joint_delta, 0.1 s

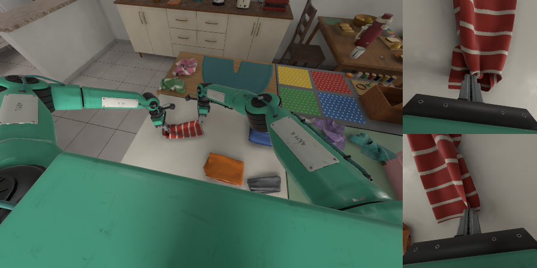R joints 75 -16 -120 30 -57 73 115, 624 133 825, -29 10 -95, 93 28 -25, 2. L joints 78 55 -113 96 -90 53 144, 530 320 823, -6 -19 -98, -96 -25 10, 2. Torso joints 725. Base. Head 12 58. Camera 124 17 1501, 51 11 -85, 21 -98 0

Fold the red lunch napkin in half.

R491490499476499505490498 L497496501491508501493498 B500500500
